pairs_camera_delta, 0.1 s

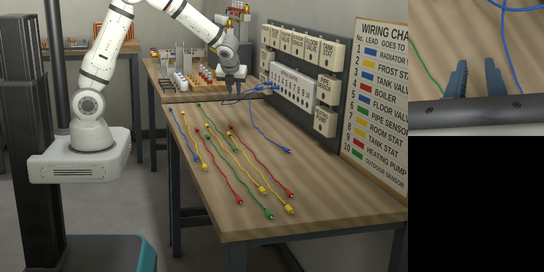R 118 -176 1706, 16 59 79, 96 10 -28, 23. Base. Camera 526, 0 -94 -33

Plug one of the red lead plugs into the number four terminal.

position x=-3 y=+25 z=-32 rotation rx=-0.5 ry=-8.9 rz=-3.2 | base forward=+0 left=+0 turn_left=+0.0
